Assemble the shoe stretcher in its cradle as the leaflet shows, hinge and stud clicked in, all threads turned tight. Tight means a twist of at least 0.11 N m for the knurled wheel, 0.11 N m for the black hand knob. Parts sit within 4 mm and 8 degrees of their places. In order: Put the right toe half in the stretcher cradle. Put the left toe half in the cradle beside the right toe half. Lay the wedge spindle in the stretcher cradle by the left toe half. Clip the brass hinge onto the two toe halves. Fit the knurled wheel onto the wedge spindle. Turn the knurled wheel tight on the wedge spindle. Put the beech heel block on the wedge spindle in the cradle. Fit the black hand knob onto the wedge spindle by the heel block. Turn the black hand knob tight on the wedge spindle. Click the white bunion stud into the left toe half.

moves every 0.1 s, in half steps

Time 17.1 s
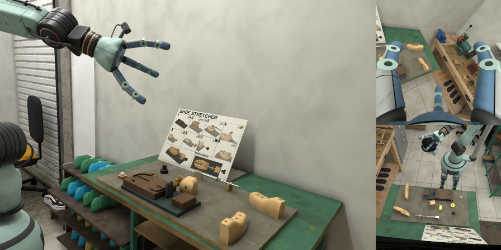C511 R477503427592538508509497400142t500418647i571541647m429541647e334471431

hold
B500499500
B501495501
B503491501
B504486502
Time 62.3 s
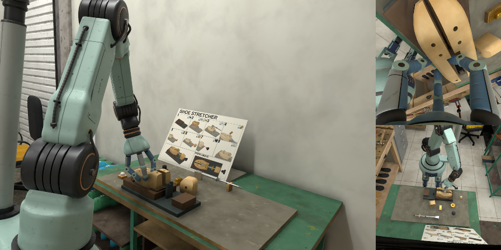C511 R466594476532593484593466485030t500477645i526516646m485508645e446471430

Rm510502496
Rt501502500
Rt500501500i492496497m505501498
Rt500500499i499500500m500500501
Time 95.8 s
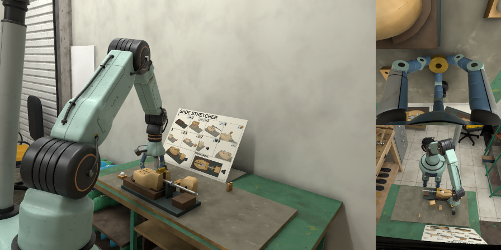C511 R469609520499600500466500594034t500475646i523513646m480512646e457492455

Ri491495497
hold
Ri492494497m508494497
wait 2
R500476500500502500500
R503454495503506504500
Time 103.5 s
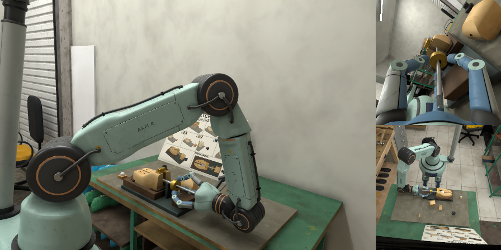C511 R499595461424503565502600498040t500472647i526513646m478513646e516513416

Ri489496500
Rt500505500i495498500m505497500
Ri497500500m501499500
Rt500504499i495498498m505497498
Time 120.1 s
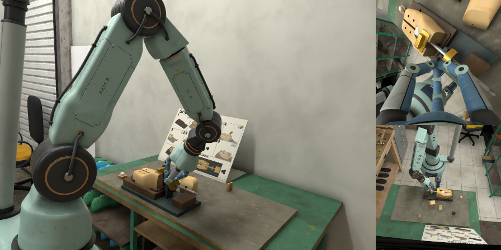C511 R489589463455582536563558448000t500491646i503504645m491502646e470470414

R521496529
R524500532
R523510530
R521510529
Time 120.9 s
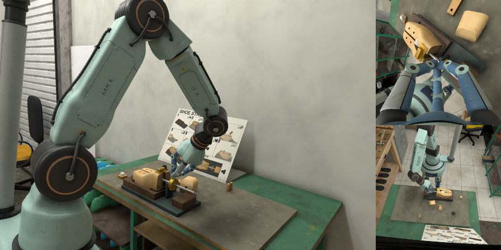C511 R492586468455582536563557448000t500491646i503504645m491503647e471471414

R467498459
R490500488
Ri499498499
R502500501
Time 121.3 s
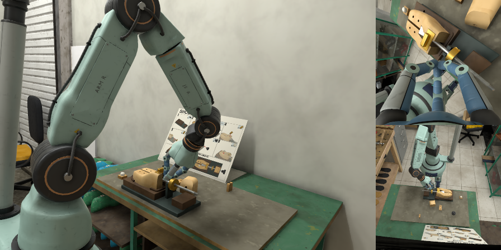C511 R488586462456582537563558448000t500491646i504504645m491503647e467469411

R499500497501500498500t500502499i500499499m505500498
R501500498502502492500t500497500i506502501m499503499
R504500500503502486500t500489500i514507502m491507500
R504502500505502480500t500485500i517509501m487509500
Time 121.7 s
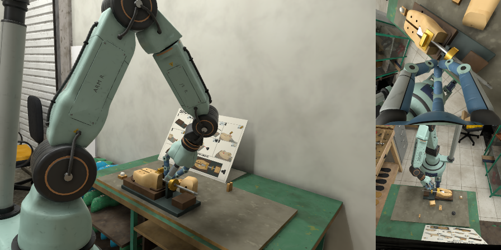C511 R489586462461584538566555448007t500488646i509506646m490505646e465468410

R505504498507502477500t500487500
R505504498507502477500i508504500
R507502499507504477500
R507502499505504476500
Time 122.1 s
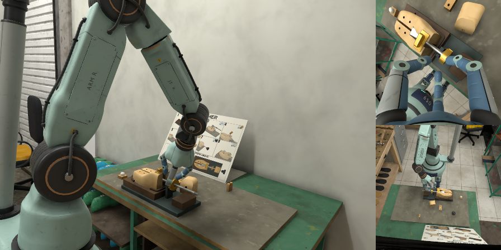C511 R490586462474587543573547449033t500475646i521513646m479512646e459465407

R507504499505504476500i500499500
R506504501507502477500
R504502500507502477500
R504502497504502482500
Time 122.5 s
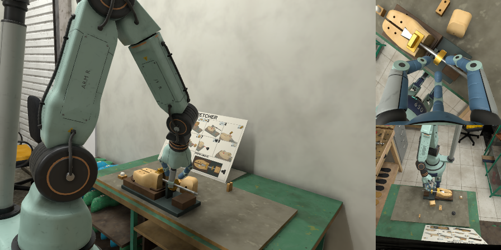C511 R492587462493588548579534450034t500475646i522512646m478512646e454463404

R503504499504502487500
R502512505
R501520512
R501522512
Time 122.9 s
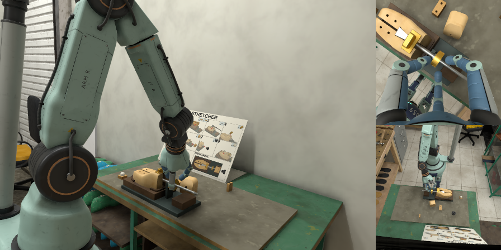C511 R493590463498587549581530449034t500475646i522512646m478512646e455464405

R500518509t500505500i497498500m504498500
R498510504
R499502502t500505500i497498500m504498500
R500500500498500499500t500505500i496498500m504498500
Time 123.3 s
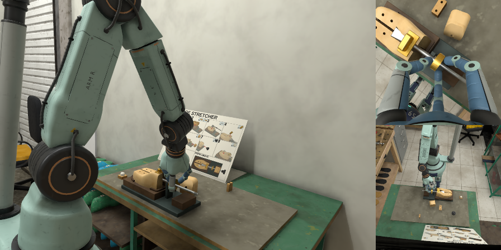C511 R493592464498587549581530449027t500479647i519511646m482511646e457464407

Rt500499500m504498500
Ri496498500m504498500
Ri496498500m504497500
Ri496498500m504497500
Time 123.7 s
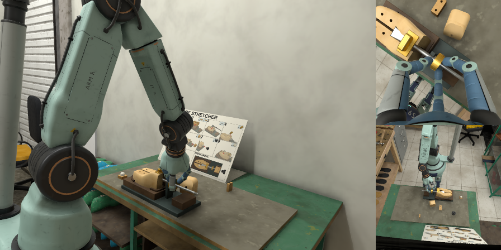C511 R493592464499587549581529449022t500478647i515509646m485509647e457464407

Ri496498500m505497500
Ri496497500m505497499
Rt500501500i496497500m506496499
Ri495497500m506496499
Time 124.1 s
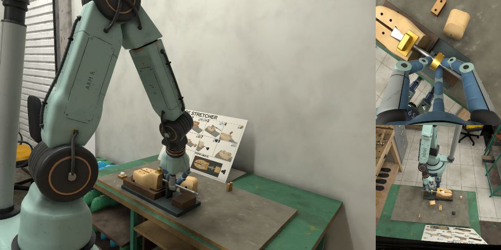C511 R493592464499587549581529449018t500478647i512508647m489508647e457464407

Ri495496499m505496499
Ri494496499m506495499
Ri494495499m506495499
Rt500503499i496497498m504496498
Rt500511496i488492492m512491491
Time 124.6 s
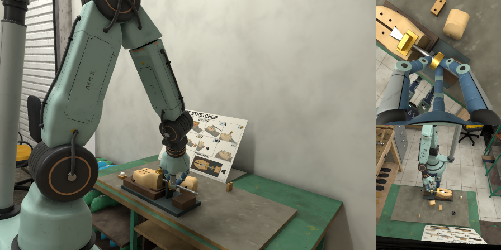C511 R493592464499587549581529449013t500478647i509507648m492507648e457464407

Rt500518492i479487484m521486484
Rt500521489i475484480m525483479
Ri477484481m523483481
R496500503498500504500t500521489
R499498506489500513500t500521490
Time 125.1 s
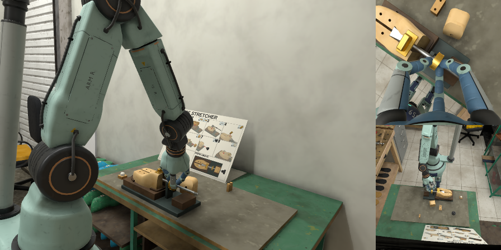C511 R493592464498588547580529448011t500479647i508507647m494507647e457464407

R500496509481500520500i476483481
R502498510474498525500
R502498510470498528500
R502498510469500527500
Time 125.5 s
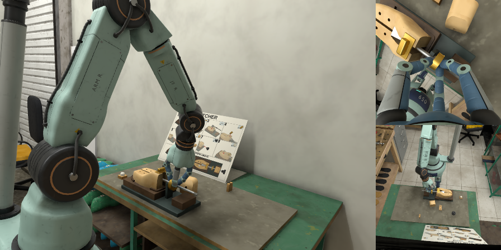C511 R494592465482594528575532442011t500480647i507507647m494507647e461467411

R502500510469500527500t500520490i477481481m523481480
R503500508468500529500i476483481m524482480
R504500509468500529500
R504502511468502529500
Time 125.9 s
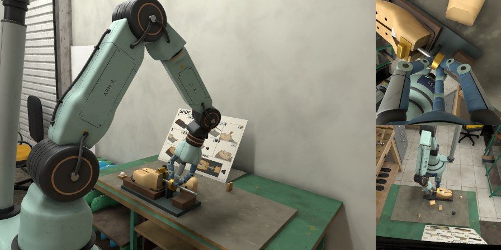C511 R494592466463593505569531435011t500480647i509507647m495507647e470472420

R502502510468502529500
R502504510468500529500
R502504510468500529500
R503504508471502526500
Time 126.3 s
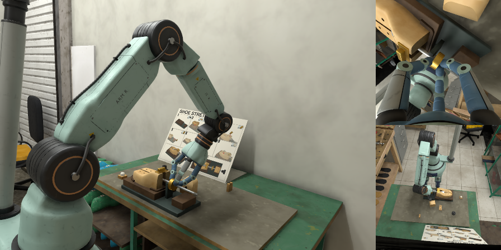C511 R495592466447583484564527428011t500480647i509507648m495507647e480483431

R501504507479502521500
R499502506487502512500
hold
hold
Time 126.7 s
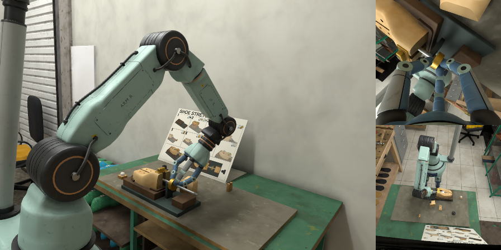C511 R495592467442578478562526426011t500480647i509507647m495507647e484488435

Rt500519490i476484481m521484481
Rt500513494i485490489m511490489
Rt500503498i501499497m495499497
Rt500498499i510504499m486505499
R499500502t500497500i512504500m484505501
Rt500497501i513504501m484505502
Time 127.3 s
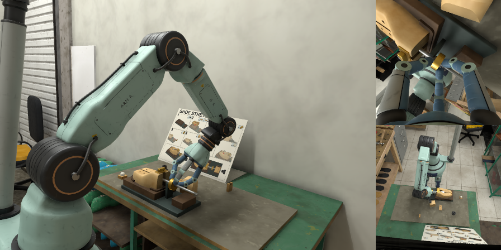C511 R495592467441578478562526426018t500479646i513509646m489509645e484488435

Rt500498501i507502501m492502501
Ri501501500m498500500
Rm502499500
Ri498499500m502499500
Ri499499500
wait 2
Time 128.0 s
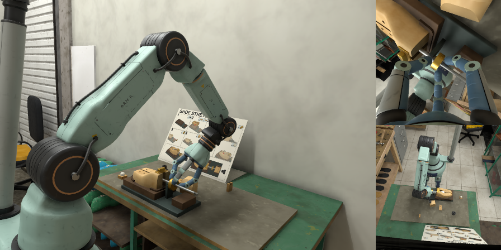C511 R495592467441578479561526425031t500477647i520511647m480511647e484488435

R507486504
R517470506t500495500i505503500m495503500
R516454508499504497500t500483500i515509500m485509500
R511446510498512490500t500480500i518510500m482510500
